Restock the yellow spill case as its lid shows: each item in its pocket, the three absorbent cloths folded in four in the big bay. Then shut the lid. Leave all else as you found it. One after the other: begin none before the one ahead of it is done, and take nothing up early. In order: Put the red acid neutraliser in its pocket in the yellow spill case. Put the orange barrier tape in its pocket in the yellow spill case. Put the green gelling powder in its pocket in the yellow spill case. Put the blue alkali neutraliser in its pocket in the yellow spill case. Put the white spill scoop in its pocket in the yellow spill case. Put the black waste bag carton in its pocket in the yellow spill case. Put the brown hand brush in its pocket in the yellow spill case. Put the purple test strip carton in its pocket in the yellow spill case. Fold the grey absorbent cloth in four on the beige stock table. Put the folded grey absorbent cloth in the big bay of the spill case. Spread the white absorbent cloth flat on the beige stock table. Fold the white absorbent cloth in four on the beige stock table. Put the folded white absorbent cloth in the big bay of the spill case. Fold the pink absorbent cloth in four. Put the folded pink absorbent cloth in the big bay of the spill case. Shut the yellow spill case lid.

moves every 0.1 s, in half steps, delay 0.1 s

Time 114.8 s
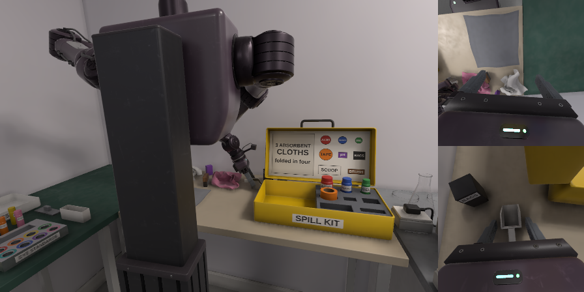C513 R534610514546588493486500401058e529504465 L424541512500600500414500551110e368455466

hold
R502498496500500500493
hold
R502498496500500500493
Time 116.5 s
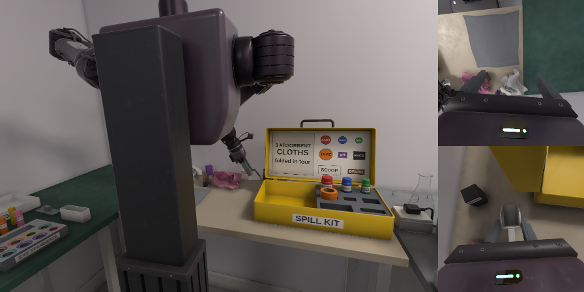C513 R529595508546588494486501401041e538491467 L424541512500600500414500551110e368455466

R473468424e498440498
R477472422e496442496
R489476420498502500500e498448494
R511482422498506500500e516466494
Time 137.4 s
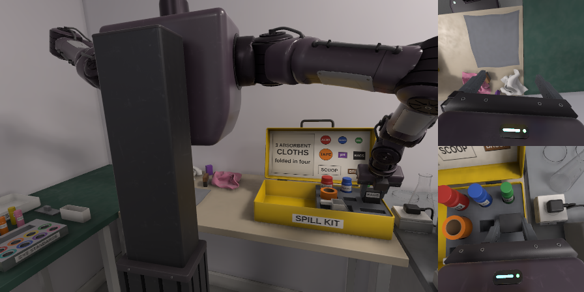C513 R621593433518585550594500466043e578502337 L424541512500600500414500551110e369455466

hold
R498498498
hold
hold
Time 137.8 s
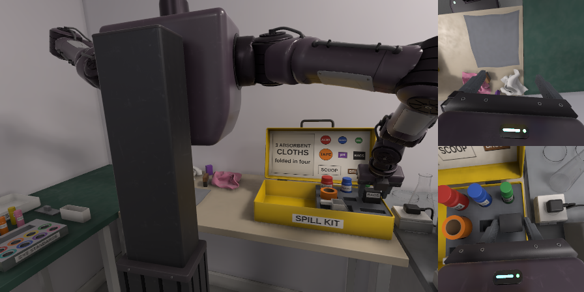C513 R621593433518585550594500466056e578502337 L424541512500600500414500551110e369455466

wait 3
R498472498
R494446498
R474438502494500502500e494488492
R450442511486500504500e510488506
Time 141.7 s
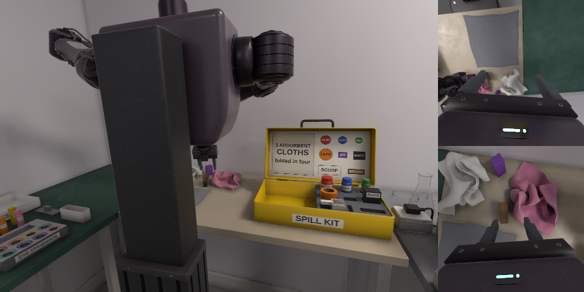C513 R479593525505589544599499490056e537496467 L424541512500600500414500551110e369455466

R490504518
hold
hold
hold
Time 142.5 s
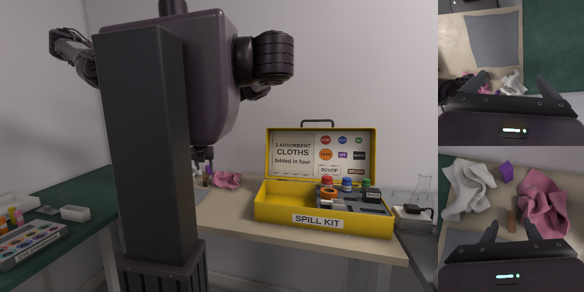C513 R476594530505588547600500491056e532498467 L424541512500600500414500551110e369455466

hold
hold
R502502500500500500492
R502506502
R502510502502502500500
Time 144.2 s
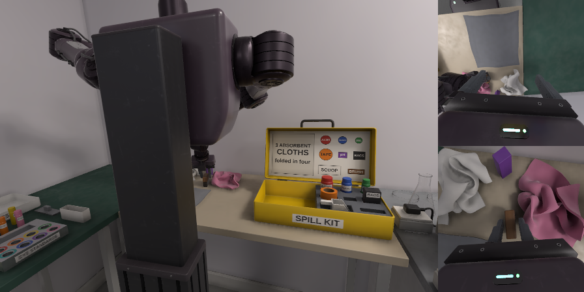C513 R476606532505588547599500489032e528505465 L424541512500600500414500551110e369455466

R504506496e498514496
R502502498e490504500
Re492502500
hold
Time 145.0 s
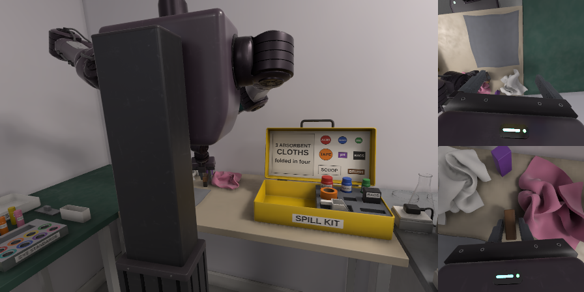C513 R476607532505588547599500489032e528507465 L424541512500600500414500551110e369455466

hold
R500498496500500500492
hold
hold
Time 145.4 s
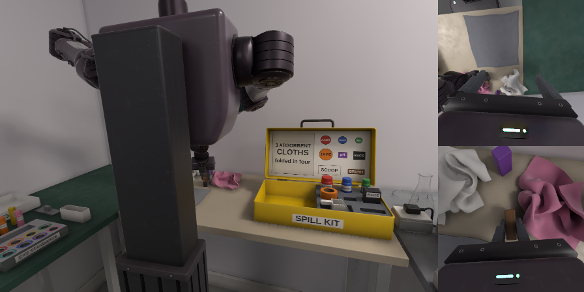C513 R476607531505588547599500489021e528507464 L424541512500600500414500551110e369455466

hold
R502498498500500500492
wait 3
Re504512496
Re516534488
R502498496e518544484
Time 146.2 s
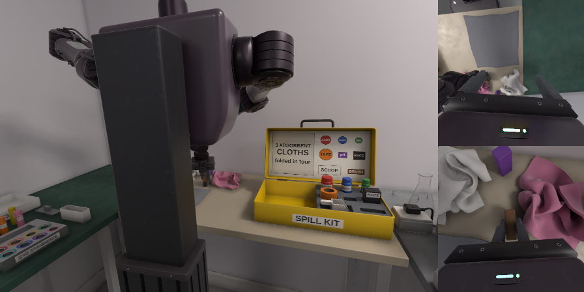C513 R476607532505588547599500489021e529508464 L424541512500600500414500551110e369455466

Re518544482
Re518552476
Re514550474
Re510546474
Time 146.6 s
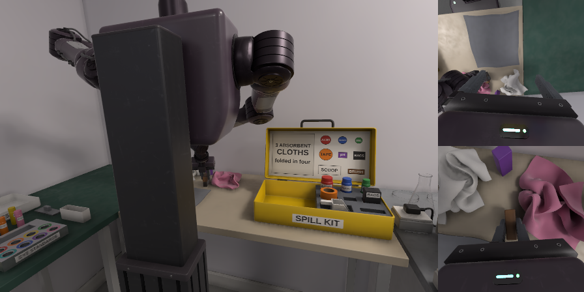C513 R476607531505588546599500489021e534519460 L424541512500600500414500551110e369455466

Re508546472
Re506546470
Re502542470
R502498498502500500500e498540468
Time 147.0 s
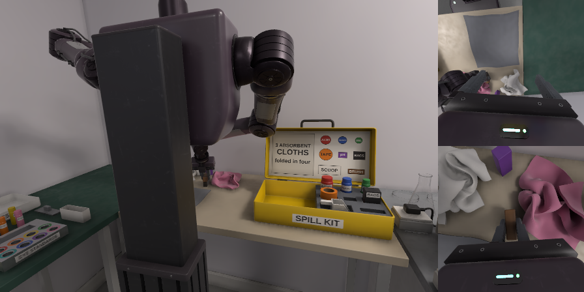C513 R476607531505588546599500489021e536529454 L424541512500600500414500551110e369455466

Re496538468
Re492534468
Re490532468
Re488530470
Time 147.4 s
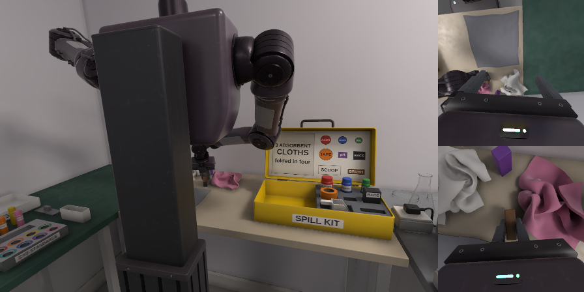C513 R476607532505588547599500489021e536538446 L424541512500600500414500551110e369455466

R500488496e488524476
R502464498e496512488
R504438494
R512422484498504500500
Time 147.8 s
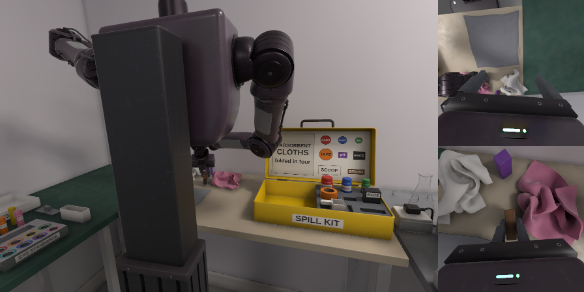C513 R476602531505588547599500489021e534544440 L424541512500600500414500551110e369455466

R526424468496510502500
R545448445494522502500
R559472427490530502500
R565484419488532504500
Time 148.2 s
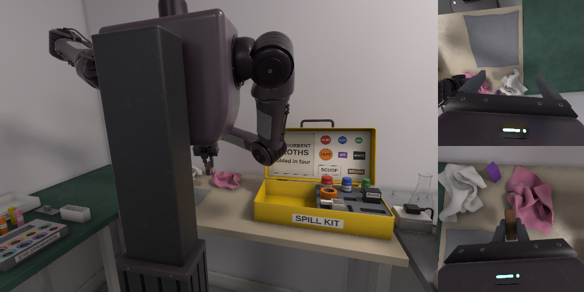C513 R484589523509590543597501478021e536549434 L424541512500600500414500551110e369455466

R567486417488532504500
R567488417490532504500
R567490417490534502500
R567490417488534502500e503518432
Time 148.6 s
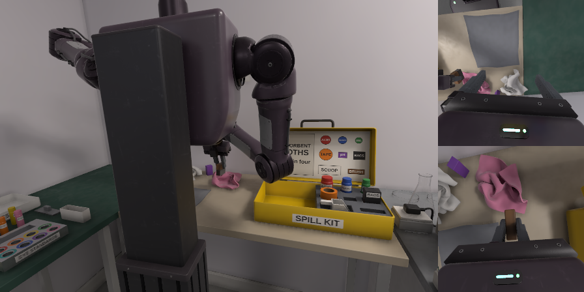C513 R498586505515593533589502455021e537557417 L424541512500600500414500551110e369455466

R567490423490534502500e507512436
R563494431496534502500
R561496439498536502500
R559496441498536502500
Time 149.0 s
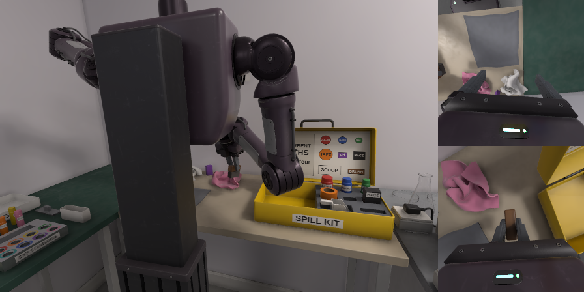C513 R513584489520595524574501433021e539560402 L424541512500600500414500551110e369455466

R559498441498536500500
R561498443498536500500
R561496443498534500500
R559496443500534500500
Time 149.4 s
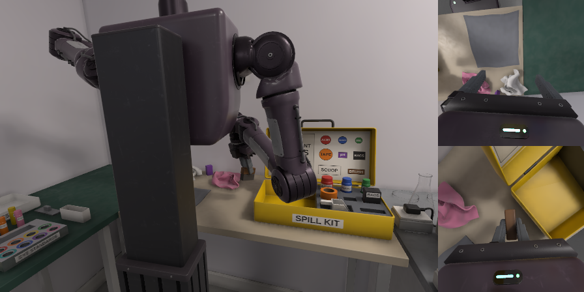C513 R526583477524596516553501415021e543560390 L424541512500600500414500551110e369455466

R559496443500536500500
R559498441498536502500
R559498441498536502500
R559496443500534500500
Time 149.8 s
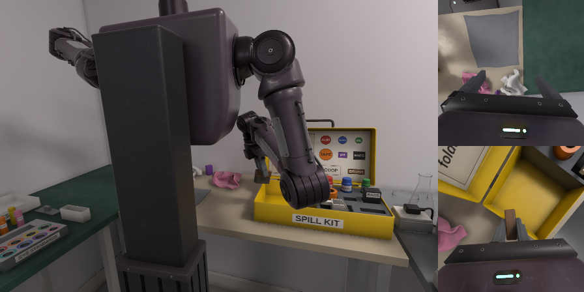C513 R539583464526596508528501404021e545558378 L424541512500600500414500551110e369455466

R559496443500534500500
R561498443498534500500
R567498443498532498500
R575498443498524494500
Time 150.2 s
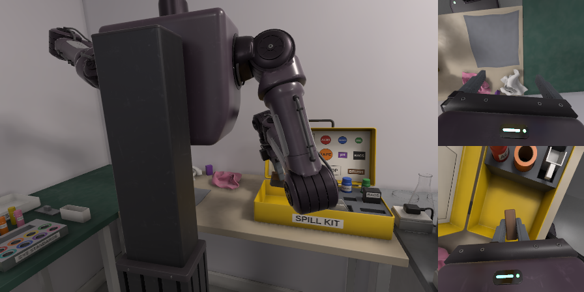C513 R553582452527596501502500400021e544555366 L424541512500600500414500551110e369455466

R581498439498520492500
R585498439500518490500
R585498441500518490500
R585500441498518490500
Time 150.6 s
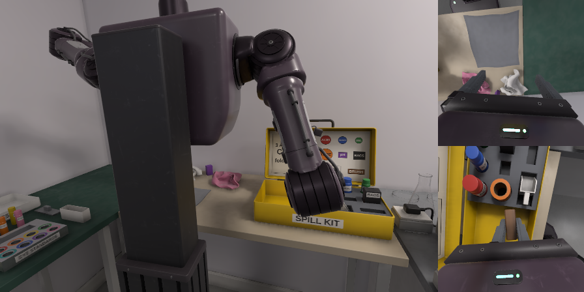C513 R571582439532594496486500401021e541550355 L424541512500600500414500551110e369455466

R587500441498518490500
R587500441498518490500
R589502445498516490500
R591504451498512490500
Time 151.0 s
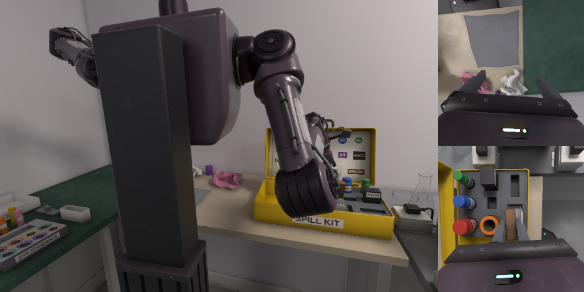C513 R591582426538592489472500404021e536548350 L424541512500600500414500551110e369455466

R589506457496508490500
R583510463496506490500
R568516473498504492500
R540530485
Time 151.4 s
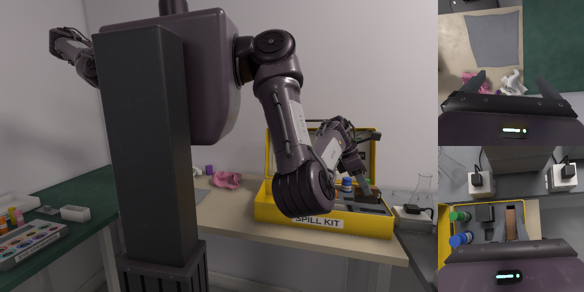C513 R610584417543589484466500406021e535549352 L424541512500600500414500551110e369455466

R516532494
R502518496
R498504498
hold
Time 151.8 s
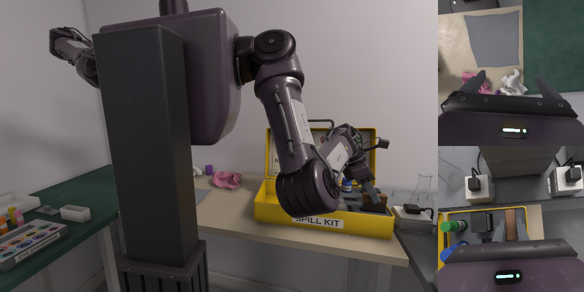C513 R613589416544588484466500406021e537549351 L424541512500600500414500551110e369455466

hold
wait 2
R498500500
hold
hold
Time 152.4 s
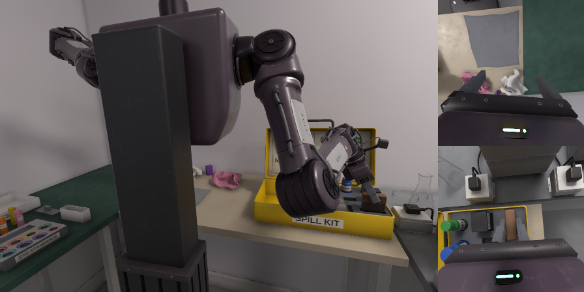C513 R613589416544588484466500406021e537549352 L424541512500600500414500551110e369455466

hold
R500502498
R500506498
R500508498
R502508498
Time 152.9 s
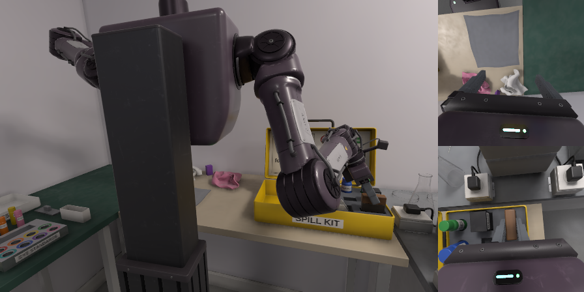C513 R613590416544588484466500406021e537548351 L424541512500600500414500551110e369455466

R500510498
R500510498
R500510498
R500510498
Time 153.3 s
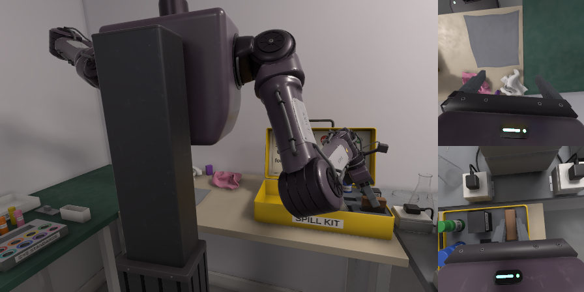C513 R613592416544588484466500406021e538548351 L424541512500600500414500551110e369455466

R500510498
R498510498
R498510498
R500508498
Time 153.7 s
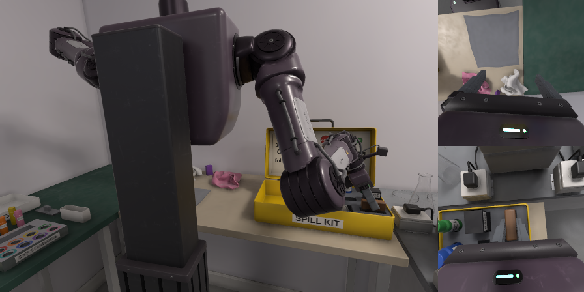C513 R613595416544588484466500406021e538547350 L424541512500600500414500551110e369455466

R500508498
hold
R502500498
hold
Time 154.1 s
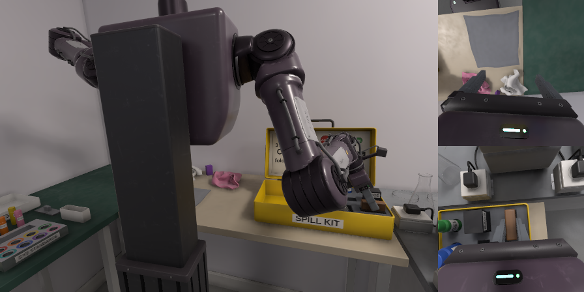C513 R613595416544588484466500406021e539547350 L424541512500600500414500551110e369455466

R500500498
hold
hold
hold
R500500498500500500515
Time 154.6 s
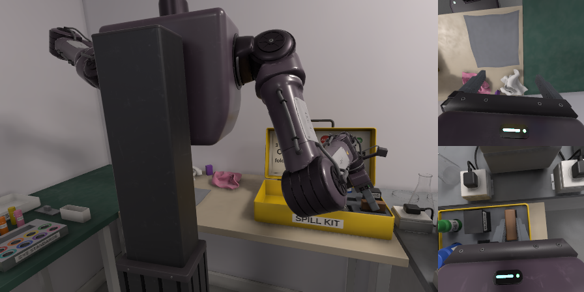C513 R613595416544588484466500406021e539547350 L424541512500600500414500551110e369455466

hold
R500500496
hold
hold
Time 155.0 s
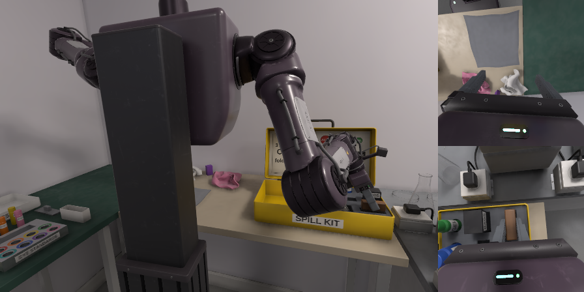C513 R613595416544588484466500406025e539547350 L424541512500600500414500551110e369455466

hold
hold
hold
R498474500
R494446502
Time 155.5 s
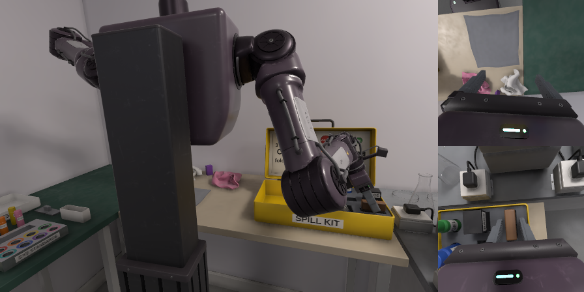C513 R613595416544588484466500406036e539547350 L424541512500600500414500551110e369455466

R480430512500496502500
R464428527500490506500
R443452545502482510500
R427480561502476512500
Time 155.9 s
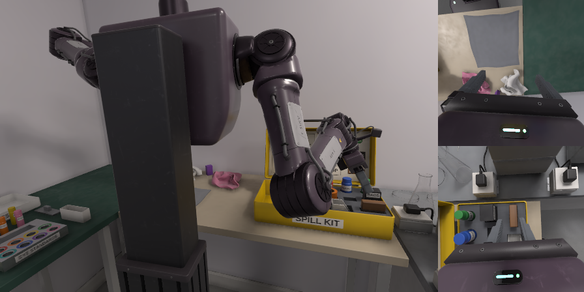C513 R607580421542590487471500404036e535551355 L424541512500600500414500551110e369455466

R419492565500474512500
R419492565502474512500
R419494565502474512500
R419494565502476514500e504514532
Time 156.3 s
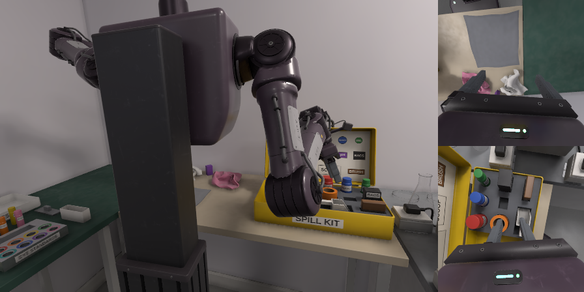C513 R589578436536593496491499400036e533553359 L424541512500600500414500551110e369455466

R421494565502474514500
R423494561502472510500
R429494551502470506500
R437492543502466502500
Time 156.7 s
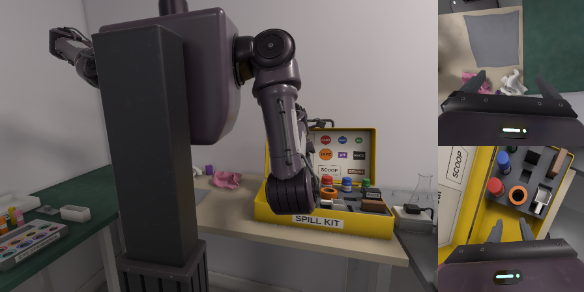C513 R571576450529596503512500401036e534556366 L424541512500600500414500551110e369455466

R441492541502464500500
R441492539502464498500
R443492539502464498500
R441492539502464500500
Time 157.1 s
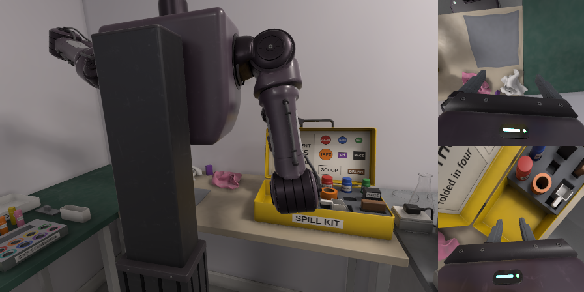C513 R558575459528595512539500408036e537557370 L424541512500600500414500551110e369455466

R441492539502466500500
R441492539502466500500
R441492539502464500500
R439492539504464498500
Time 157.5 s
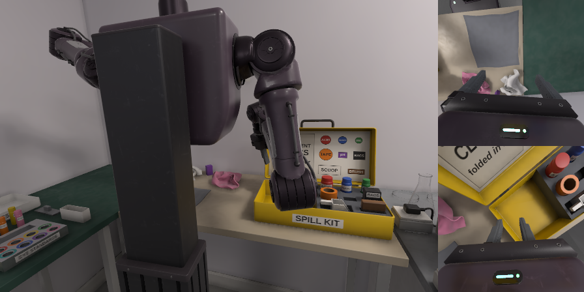C513 R544573468524595520562500422036e538559376 L424541512500600500414500551110e369455466

R439492537504464498500
R441492537502464500500
R441492539502464500500
R443492541502464498500
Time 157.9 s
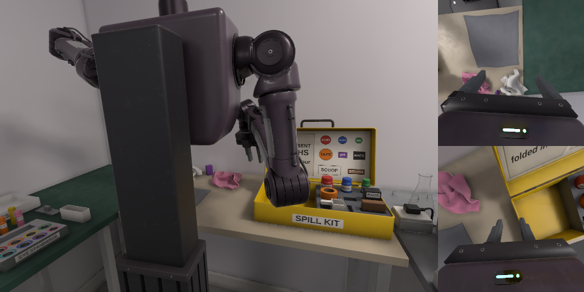C513 R530571477519594527581500442036e537560384 L424541512500600500414500551110e369455466

R447490549506466500500
R453490555508466500500
R459492563512468500500
R461492569516468502500
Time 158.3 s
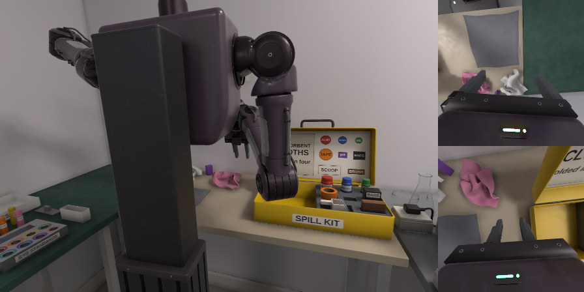C513 R518569489512593536594501466036e533561394 L424541512500600500414500551110e369455466

R463490571516468502500
R465490571516468500500
R465490571516466500500
R463490571516466502500
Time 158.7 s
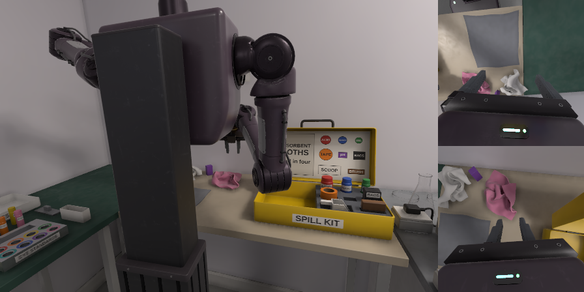C513 R510568506502588548599503490036e532560403 L424541512500600500414500551110e369455466

R463490571516468502500
R465490571516468500500
R465488571516468500500
R465488569516468502500
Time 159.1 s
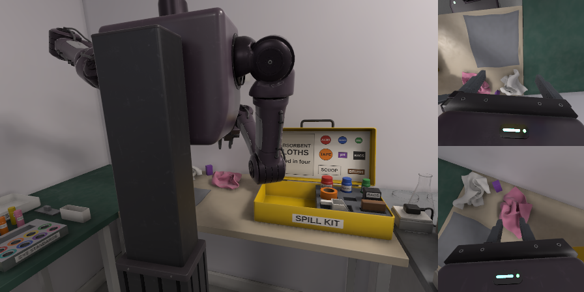C513 R501566522488582556599503517036e531558414 L424541512500600500414500551110e369455466

R467490563514470502500e499482546
R471490554512474502500e499482542
R477492544512480502500
R484494532508486502500
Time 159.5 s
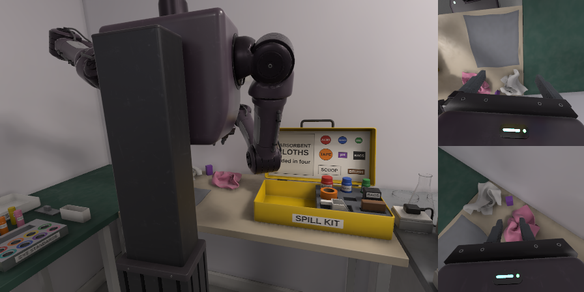C513 R493564536475576560593501538036e530554425 L424541512500600500414500551110e369455466

R494496514504492500500
hold
hold
hold
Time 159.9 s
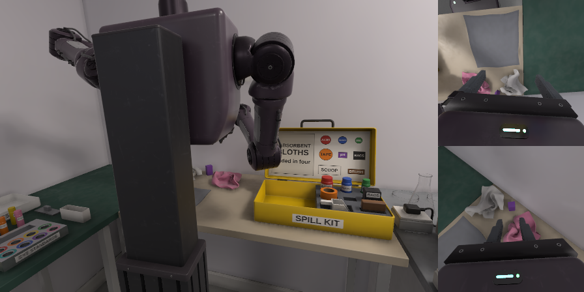C513 R491564539472575560591500543036e531552428 L424541512500600500414500551110e369455466

hold
R504498498
hold
hold
R502498496
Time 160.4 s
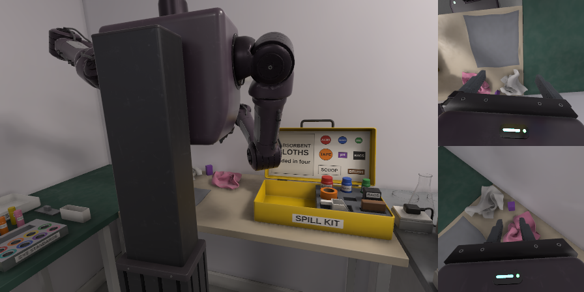C513 R492564539472574561591500542036e531552428 L424541512500600500414500551110e369455466

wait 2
R502502498 L502502496
R502514498e506512506 L502514496e504514504
R502528496e506530506 L502528498e504532504
R502542498e504540504 L500540498e504542504
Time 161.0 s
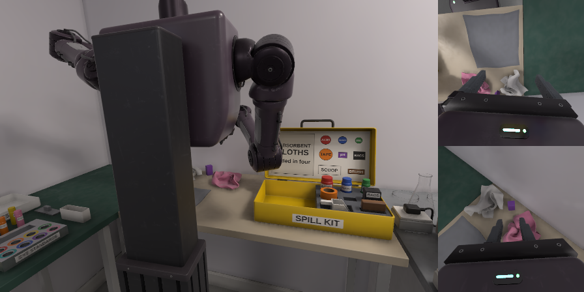C513 R492566539472575560591500542036e532553428 L424544512500600500414500551110e369456466

R502550500e508540502 L500550498e504544506
R500544498e506540502 L502546496e504542504
R500538496e500540502 L502540496e504540504
R502538496e500538502 L502538496e504540504
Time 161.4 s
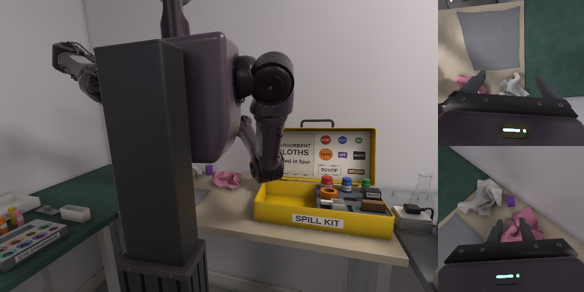C513 R491577539472574561591500542036e533562428 L424554512500600500414500551110e369466466

R502538496e500538504 L500536496e504538504
R502538498e500538504 L500538498e504538502
R502536498e498538504 L502536498e504538504
R500526498e494536506 L502526496e504536502
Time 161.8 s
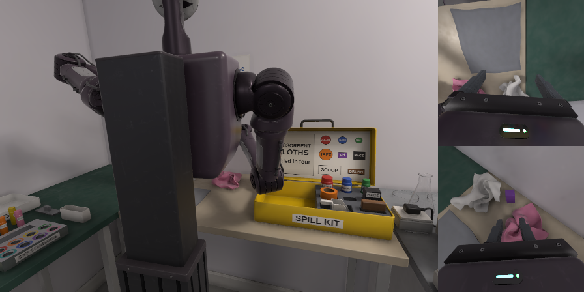C513 R492586539472575561591500542036e533572428 L424563512500600500414500551110e369475466

R500512496e494524506 L502512496e504522500
hold
R502496498
hold
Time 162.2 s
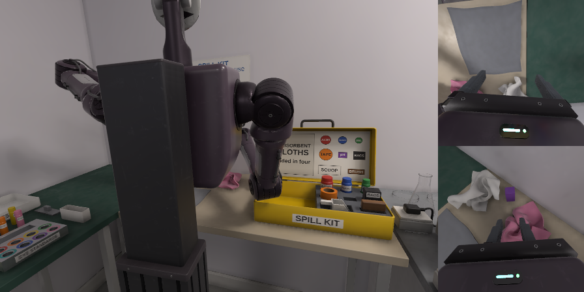C513 R492588539472574561591500542036e532577428 L424566512500600500414500551110e369480466

hold
R494506516500500500516
R485512534
R479516550
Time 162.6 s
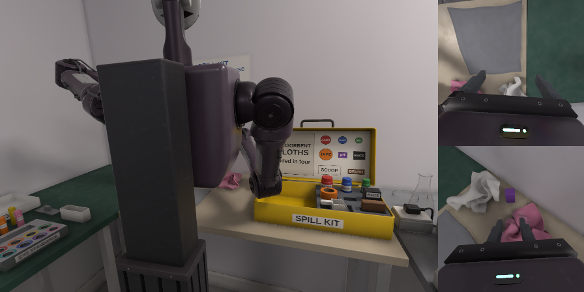C513 R490589542472575560591500542036e532576430 L424566512500600500414500551110e369480466

R473518560e513460556
R471518562e505454558
R475518560e497450556
R479514548502500502500e497454548
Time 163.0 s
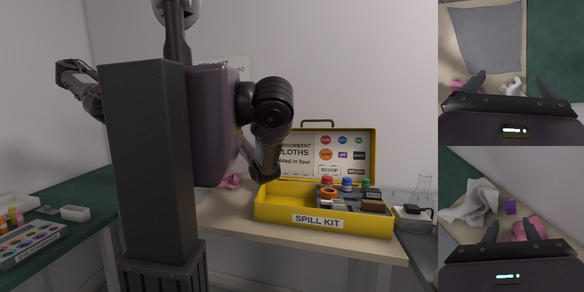C513 R484594556472575560591500542052e534568441 L424566512500600500414500551110e369480466

R484508532e495466534
R494502514
hold
hold
